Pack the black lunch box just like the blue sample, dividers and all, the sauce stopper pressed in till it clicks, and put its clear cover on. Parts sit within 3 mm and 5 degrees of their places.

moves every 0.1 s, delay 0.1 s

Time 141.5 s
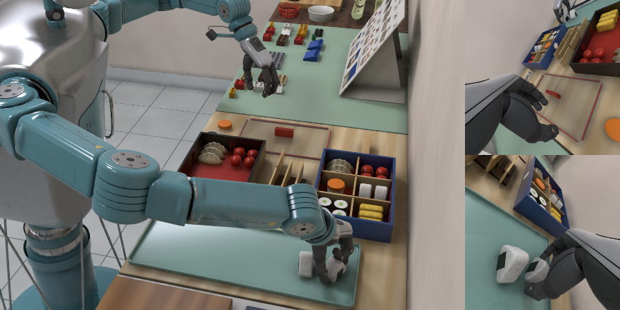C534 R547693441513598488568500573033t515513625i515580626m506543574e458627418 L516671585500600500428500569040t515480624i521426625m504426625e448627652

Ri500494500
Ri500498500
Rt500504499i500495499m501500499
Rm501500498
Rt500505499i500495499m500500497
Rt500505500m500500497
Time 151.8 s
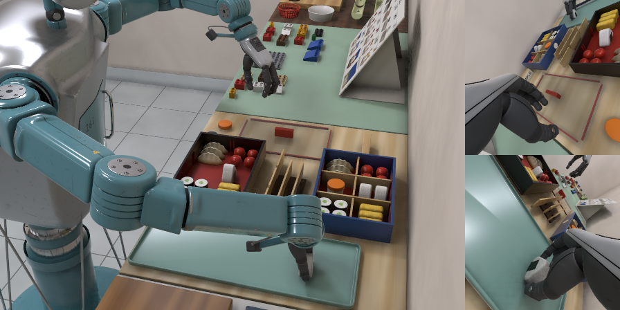C534 R533693444517598498512500599031t515515625i515578626m506544573e457629417 L516671585500600500428500569040t515480624i521426625m504426625e448627652

Rt500499500i500499500
Rt501502499i501496499m500499500
Rt501503499m500500498
Rt501504500i501495500m500500497
Ri500496500m500500497
Rm500500497
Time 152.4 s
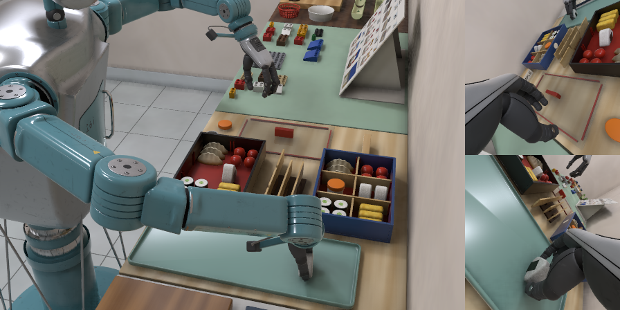C534 R533693445517598498512500599030t515515624i516576625m506544571e457629417 L516671585500600500428500569040t515480624i521426625m504426625e448627652

hold
hold
R500494500
R500485501
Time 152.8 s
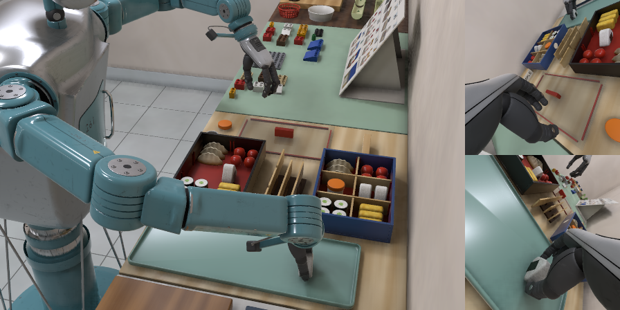C534 R533693444517598498512500599030t515515625i515576625m506544569e457629417 L516671585500600500428500569040t515480624i521426625m504426625e448627652

R499471503t500505499i500495499
R497463508
R492468520500501500500e491480492
R487479534499502500500e490481492
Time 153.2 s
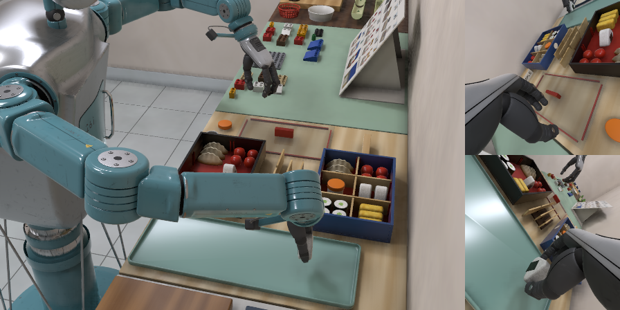C534 R532681447517598498512500599029t515515624i515575625m506544569e455624415 L516671585500600500428500569040t515480624i521426625m504426625e448627652

R482490545499503500500e492483494
R478497554499503500500
R477500558499503501500
R477500558499503501500
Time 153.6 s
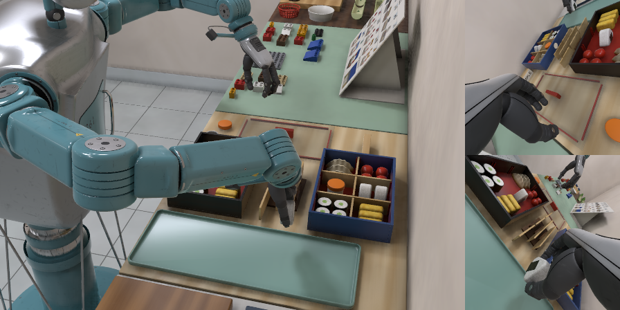C534 R524677467517598495517502599029t515515624i515575625m506544569e453617413 L516671585500600500428500569040t515480624i521426625m504426625e448627652

R477500558500504500500e511483515
R477500558500504500500e513476521
R477500557500503500500
R477500556499503501500
